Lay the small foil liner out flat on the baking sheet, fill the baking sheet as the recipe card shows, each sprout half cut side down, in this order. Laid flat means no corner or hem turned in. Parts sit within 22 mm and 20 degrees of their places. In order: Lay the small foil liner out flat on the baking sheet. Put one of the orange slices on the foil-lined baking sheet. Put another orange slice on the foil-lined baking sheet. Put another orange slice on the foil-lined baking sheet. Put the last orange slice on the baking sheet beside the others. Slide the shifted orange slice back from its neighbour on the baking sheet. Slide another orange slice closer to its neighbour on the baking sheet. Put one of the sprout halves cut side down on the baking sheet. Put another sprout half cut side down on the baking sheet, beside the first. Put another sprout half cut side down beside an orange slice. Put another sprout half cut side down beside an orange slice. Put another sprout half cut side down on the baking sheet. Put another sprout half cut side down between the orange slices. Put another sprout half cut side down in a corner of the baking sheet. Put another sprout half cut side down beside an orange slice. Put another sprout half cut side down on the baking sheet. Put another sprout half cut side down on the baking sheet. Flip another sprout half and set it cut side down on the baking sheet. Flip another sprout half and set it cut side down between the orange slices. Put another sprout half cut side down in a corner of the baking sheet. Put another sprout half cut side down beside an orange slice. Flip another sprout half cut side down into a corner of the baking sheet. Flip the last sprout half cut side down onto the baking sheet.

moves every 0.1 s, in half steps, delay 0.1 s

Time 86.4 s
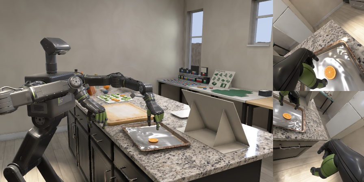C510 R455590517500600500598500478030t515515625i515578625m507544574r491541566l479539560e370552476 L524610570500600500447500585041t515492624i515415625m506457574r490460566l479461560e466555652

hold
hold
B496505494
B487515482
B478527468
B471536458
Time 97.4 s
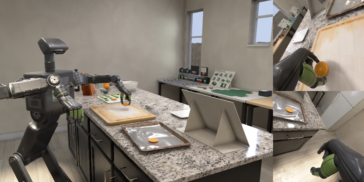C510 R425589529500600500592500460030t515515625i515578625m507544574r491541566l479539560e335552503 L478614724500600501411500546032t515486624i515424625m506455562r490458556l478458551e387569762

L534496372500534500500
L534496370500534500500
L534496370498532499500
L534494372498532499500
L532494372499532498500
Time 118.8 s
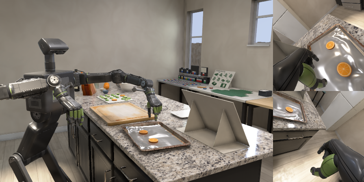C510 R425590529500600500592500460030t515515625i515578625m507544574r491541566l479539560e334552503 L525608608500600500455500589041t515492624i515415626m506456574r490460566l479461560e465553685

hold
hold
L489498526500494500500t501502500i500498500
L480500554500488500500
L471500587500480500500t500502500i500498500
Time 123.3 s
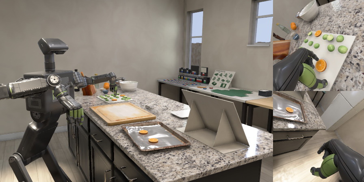C510 R425589529500600500592500460030t515515625i515578625m507544574r491541566l479539560e335552503 L445616824500600499501499400044t515494624i515413626m506456574r490460566l479461560e379575760

L487512535
L496508514
L499500502
hold
hold
L501498498
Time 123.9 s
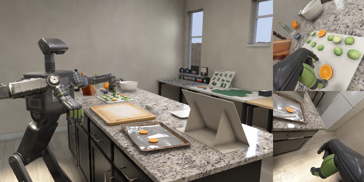C510 R425589529500600500592500460030t515515625i515578625m507544574r491541566l479539560e335552503 L443618832500600500503500400044t515494624i515413626m506456574r490460566l479461560e381574761

hold
hold
L503496495
L504496493
hold
hold
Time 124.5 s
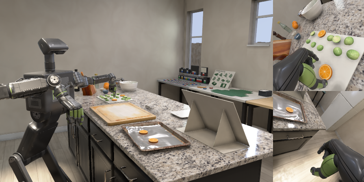C510 R425589529500600500592500460030t515515625i515578625m507544574r491541566l479539560e335552503 L444618831501600500503500400044t515494624i515413626m506456574r490460566l479461560e382574761

hold
L496520495
L494538493
L495540495
L497532497
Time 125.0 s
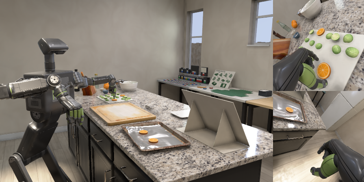C510 R425589529500600500592500460030t515515625i515578625m507544574r491541566l479539560e335552503 L443623830500600500503500400044t515494624i515413626m506456574r490460566l479461560e381575760

L499518498
L499504498
Lt500488500i500512500
Li500512500
Lt500488500
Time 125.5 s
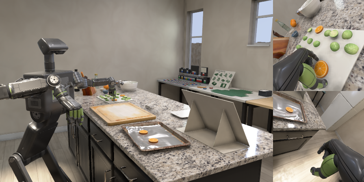C510 R425589529500600500592500460030t515515625i515578625m507544574r491541566l479539560e335552503 L443627830501600501503501400042t515492624i515413625m506456574r490460566l479461560e381577760

Lt500496500
Lt500499500i501504500r500500499l500500499
Lt501495499i502509499m500500497r500500497l500500497
Lt501492499i502512499
Lm500500497r500500497
Lt500489499i501513499m500500497r500500497l501499498
Lm500500497l501499498
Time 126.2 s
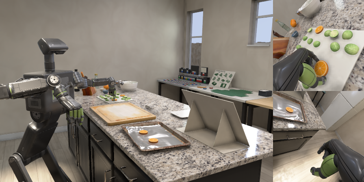C510 R425589529500600500592500460030t515515625i515578625m507544574r491541566l479539560e335552503 L443627830501600501503501400031t515484624i515419625m506456571r490460563l479461557e381577760

Lt500489499i501513499m500500497r500500497l501499498
Li501513499m500500497r500500497l500500498
hold
L499488496t501489499i501514499m500500497r500499497l500500498
L498464494
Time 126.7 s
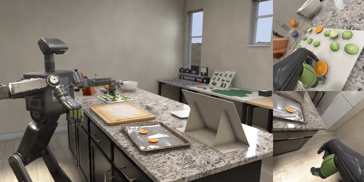C510 R425589529500600500592500460030t515515625i515578625m507544574r491541566l479539560e335552503 L443627830501600501503501400030t515483624i515420625m506456567r490460559l479460554e381577760

L509444473498506501500t501488498i501512499m500500497l500499498e490494501
L524442431500518500500
L535456396500528500500t501487498m500499498r499499499
L541476380501532502500
L544492377500534500500
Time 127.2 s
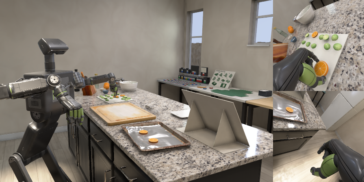C510 R425589529500600500592500460030t515515625i515578625m507544574r491541566l479539560e335552503 L449615814501600500488500401030t515484624i515421626m506456563r490458557l478459552e375576760

L545498375500538500500r500499499l500499499
L543498380500538500500e495506497
L542498384498538501500e506508498
L541498389498538501500e513504501
L540498391498540501500e515500502
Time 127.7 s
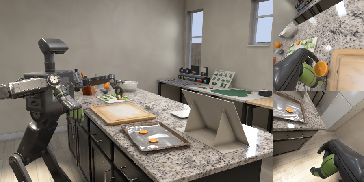C510 R425589529500600500592500460030t515515625i515578625m507544574r491541566l479539560e335552503 L461615782500600501456501410030t515484624i515421626m506455563r490458556l478458551e372577759

L536498394500540500500
L536498398500538500500
L536498400498538501500
L537498402498538501500e535494505
L533498405500538500500e538494504
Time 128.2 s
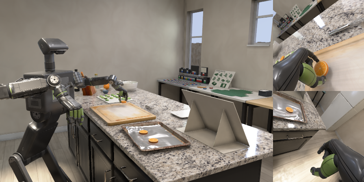C510 R425589529500600500592500460030t515515625i515578625m507544574r491541566l479539560e335552503 L471615754500600500427500432030t515484624i515421626m506455563r490457556l478458551e378575760

L534498407499538498500e540490503
L532498408499538498500e546486501
L534496407499538498500e554482499
L533496410500538500500e556480499
L533496410498538501500
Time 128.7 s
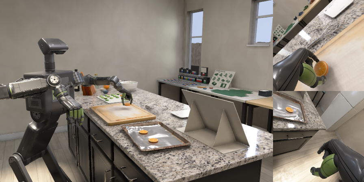C510 R425589529500600500592500460030t515515625i515578625m507544574r491541566l479539560e335552503 L480615729500600501407501462030t515484624i515421626m506455563r490457556l478458551e390572761

L532498408498538501500
L532498408500536500500
L532498408499536498500
L531496410499538498500
L531496410499538498500
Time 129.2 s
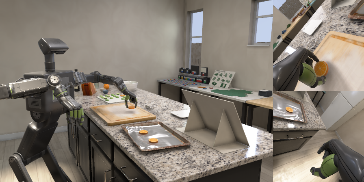C510 R425589529500600500592500460030t515515625i515578625m507544574r491541566l479539560e335552503 L490615704500600500400500497030t515484624i515421626m506455563r490457556l478458551e409564759

L532496408500538500500
L533496405500538500500
L533496403498538499500
L533498403498536499500
L534496401499538498500e576464437
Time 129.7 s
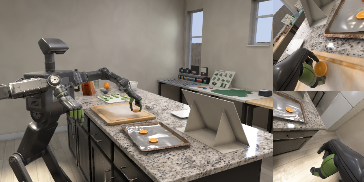C510 R426589529500600500592500460030t515515625i515578625m507544574r491541566l479539560e335551503 L499615679500600500405500532030t515484624i515421626m506455563r490457556l478458551e429555749

L534496399499538498500e573464429
L534494399499536498500
L534496395500538500500
L537494390498538501500
L540496385498538499500
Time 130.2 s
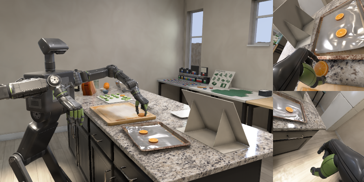C510 R425589529500600500592500460030t515515625i515578625m507544574r491541566l479539560e335551503 L509615651500600501423499563030t515484624i515421626m506455563r490457556l478458551e448547730

L541496380499538498500
L544496377499536498500
L545496375499534498500e540526370
L537512390498528501500
L527534413498522501500
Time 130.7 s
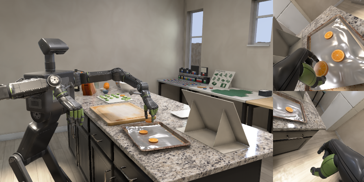C510 R425590529500600500592500460030t515515625i515578625m507544574r491541566l479539560e334552503 L523616615500600500450499586030t515484624i515421626m506455563r490457556l478458551e464552693

L518548447498514499500
L509546479
L502534501499500498500t501494499i501506499
L500514506t500499500i500501500
Lt500502500i500498500
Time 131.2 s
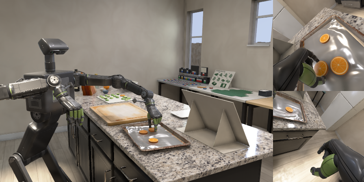C510 R425590529500600500592500460030t515515625i515578625m507544574r491541566l479539560e334552503 L525626607500600500455500589031t515484624i515420625m506455563r490457556l478458551e465561683

Lt500504500i500496500
Lt500507500i500494500m500501503r500501502l500501501
Lt500507500m500501506r500503503l501502505
Lt500504500i500498500m500500507r500502506l500502503
Lt500501500i500501500m500500506r500501504l501502505
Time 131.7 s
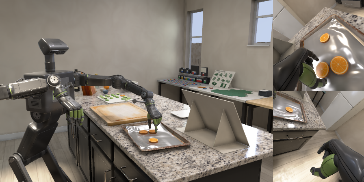C510 R425590529500600500592500460030t515515625i515578625m507544574r491541566l479539560e334552503 L526626607500600500455500589041t515491624i515414626m506456567r490460558l478459553e465561683

L497486503m500500506r500500503l500501504
L497466503r500500502l501501504
L499446502r500500502
L496430501r500500502l501500502e499460502
L497430503r500500502
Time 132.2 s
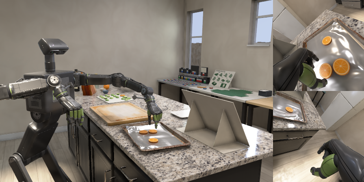C510 R425589529500600500592500460030t515515625i515578625m507544574r491541566l479539560e334552503 L525616607500600500455500589041t515492624i515415626m506456574r490460563l479461559e465556684

L499448502r500500502l500500501
L497470503r500500502
L499486502
L499494502
hold
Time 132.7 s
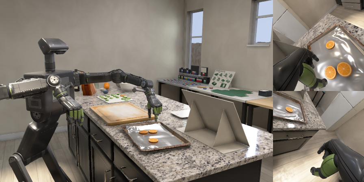C510 R425590529500600500592500460030t515515625i515578625m507544574r491541566l479539560e334552503 L526609607500600500455500589041t515492624i515415626m506456574r490460566l479461560e465552685

hold
hold
hold
L495498505
L496498507
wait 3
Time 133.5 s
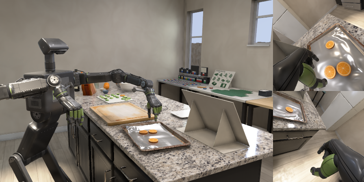C510 R425590529500600500592500460030t515515625i515578625m507544574r491541566l479539560e334552503 L525609608500600500455500589041t515492624i515415626m506456574r490460566l479461560e465552686

B498501499
B492505497
B484512495
B475518492
B467523489
B460528486
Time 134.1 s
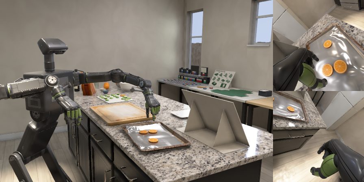C510 R420590533500600501591500459030t515515625i515578625m507544574r491541566l479539560e328551510 L521609611500600500456500590041t515492624i515415626m506456574r490460566l479461560e461551691

B455531484
B449535482
B447537482
B446538481
B444539481
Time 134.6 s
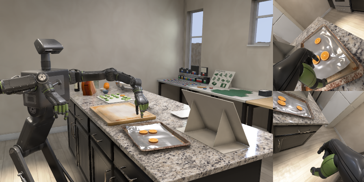C510 R397589557500600500589500454030t515515625i515578625m507544574r491541566l479539560e305551538 L503609628500600500462500592041t515492624i515415626m506456574r490460566l479461560e449551710

B445539481
B448537482
B452534483
L500500500 B457530485
B464525488
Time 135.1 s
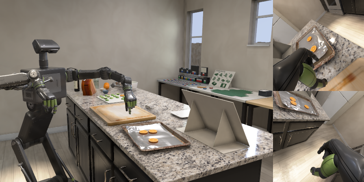C510 R374589585500600500585500448030t515515625i515578625m507544574r491541566l479539560e280552572 L484609649500600500468500595041t515492624i515415626m506456574r490460566l479461560e435552733

B470520490
B478515493
B487510495
hold
hold
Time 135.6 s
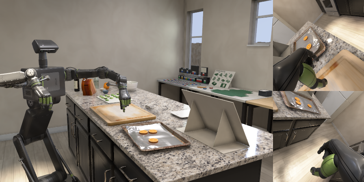C510 R363589599500600500583499445030t515515625i515578625m507544574r491541566l479539560e269552590 L475608660500600500472500596041t515492624i515415626m506456574r490460566l479461560e430552745

hold
hold
hold
hold
hold
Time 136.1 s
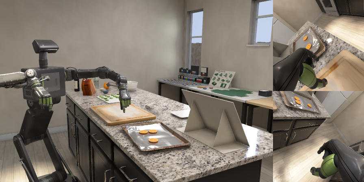C510 R363590598500600500583500445030t515515625i515578625m507544574r491541566l479539560e269552590 L475609658500600500472500596041t515492624i515415626m506456574r490460566l479461560e430551746

hold
hold
hold
L496498528500496500500t500502500i500498500
L492498560500492500500
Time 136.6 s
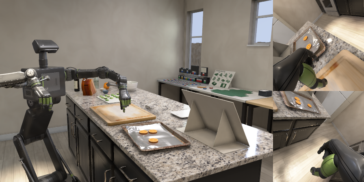C510 R363590598500600500583500445030t515515625i515578625m507544574r491541566l479539560e269552590 L475609659500600500471500596041t515492624i515415626m506456574r490460566l479461560e430551748

L492498596500486500500i500498500
L491500621500482500500
L488502634500478500500e484478625
L486504635500476500500
L486504633500474500500
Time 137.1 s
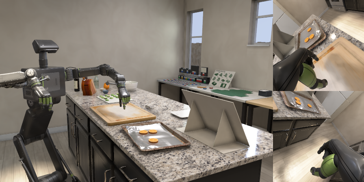C510 R363589599500600500583500445030t515515625i515578625m507544574r491541566l479539560e269552590 L473609684501600500458500591043t515493624i515413626m506456574r490460566l479461560e429547773

L486504633501472502500
L486502635501470502500
L488502634502470501500
L487504637502468501500
L487504637500466500500
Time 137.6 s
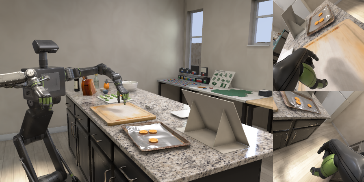C510 R363589599500600500583500445030t515515625i515578625m507544574r491541566l479539560e269552590 L468611724500600500434500575043t515493624i515413626m506456574r490460566l479461560e411552810

L486502635500466500500
L486502635502466501500
L488502632502466501500
L486504635502466501500e416546547
L486504635501466502500
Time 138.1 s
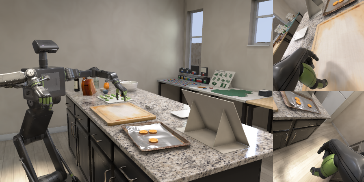C510 R363589599500600500583500445030t515515625i515578625m507544574r491541566l479539560e269552590 L465612757501600499415501552043t515493624i515413626m506456574r490460566l479461560e392561826

L486502633500466500500
L484504635502466499500
L484502633501466502500e432532515
L487502630501466502500e439526511
L488502632502466499500e448520507
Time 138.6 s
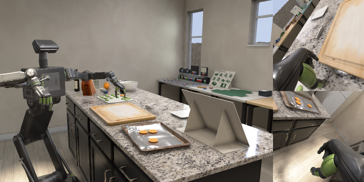C510 R363589599500600500583500445030t515515625i515578625m507544574r491541566l479539560e269551590 L461613793500600499403500523043t515493624i515413626m506456574r490460566l479461560e370571833

L486504635502468499500e454514505
L486502633500468500500e461512503
L485502631500470500500e473508501
L487502629500472500500e482504501
L488502632502472499500e494498502
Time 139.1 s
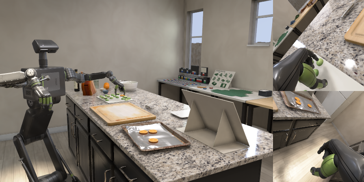C510 R363589599500600500583500445030t515515625i515578625m507544574r491541566l479539560e269551590 L458614830500600499400500493043t515493624i515413626m506456574r490460566l479461560e358575835

L487502630502474501500e500498500
L487502630502476499500e513496501
L489502628500478500500e522494498
L489502615500482500500e532494497
L492504598502488499500
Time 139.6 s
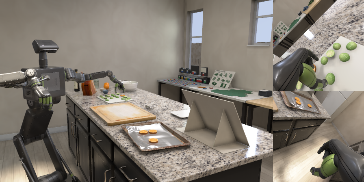C510 R363589599500600500583500445030t515515625i515578625m507544574r491541566l479539560e269551590 L454615866500600499405499469043t515493624i515413626m506456574r490460566l479461560e360575835

L496510568504494499500
L499512540
L499508517
hold
L501496498
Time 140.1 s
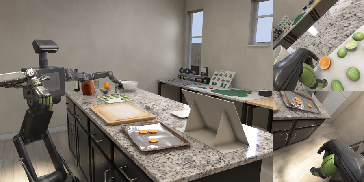C510 R363589599500600500583500445030t515515625i515578625m507544574r491541566l479539560e269552590 L452618883500600500407500464043t515493624i515413626m506456574r490460566l479461560e367574834

hold
L501496498
L508488498500498500500
L515480500500494500500
L515482500500484500500
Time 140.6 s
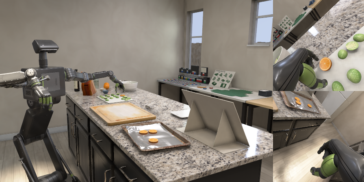C510 R363589599500600500583500445030t515515625i515578625m507544574r491541566l479539560e269552590 L453617883500600500407500463043t515493624i515413626m506456574r490460566l479461560e368573834

L514490498500474500500
L512496499500468500500
L510498499500468500500
L512498499500470500500
L512500499500476500500
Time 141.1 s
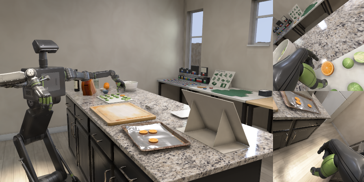C510 R363589599500600500583500445030t515515625i515578625m507544574r491541566l479539560e269552590 L457616884500600500419500441043t515493624i515413626m506456574r490460566l479461560e370570834

L514506498500486500500
L514512498
L508508500
L502502499
hold
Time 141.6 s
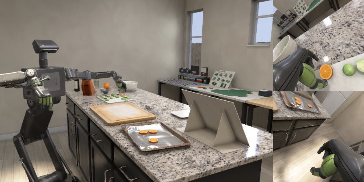C510 R363589599500600500583500445030t515515625i515578625m507544574r491541566l479539560e269552590 L460618884500600500425500434043t515493624i515413626m506456574r490460566l479461560e374569833

hold
hold
hold
L499496496
L498496494
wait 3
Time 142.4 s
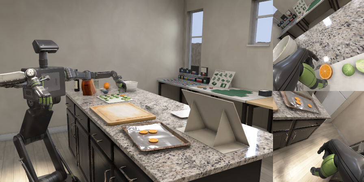C510 R363589599500600500583500445030t515515625i515578625m507544574r491541566l479539560e269552590 L460618883500600500425500434043t515493624i515413626m506456574r490460566l479461560e374569833

L498520499501500502500
L498540499
L498542499
L498532501
L498516499
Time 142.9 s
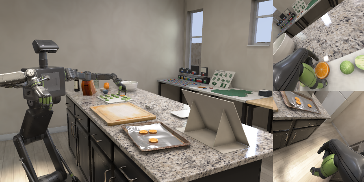C510 R363589599500600500583500445030t515515625i515578625m507544574r491541566l479539560e269552590 L460626883499600500425499434043t515493624i515413626m506456574r490460566l479461560e374570832

L498502499
hold
Lt500495500i500505500
Lt500489500i500511500
Lt500489500i500511500
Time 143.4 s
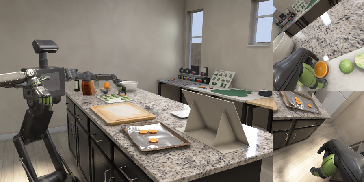C510 R363589599500600500583500445030t515515625i515578625m507544574r491541566l479539560e269552590 L460627884499600500425500434041t515492624i515415626m506456574r490460566l479461560e374571832

Lt500489500i500511500
Lt501500500i500502500
Lt500495499i501506499m500500499r500500499l500500499
Lt501491499i502510498m500500497r500500497l501500497
Lt500489499i501511498
Lt500486499i501512499m500500497r500500497
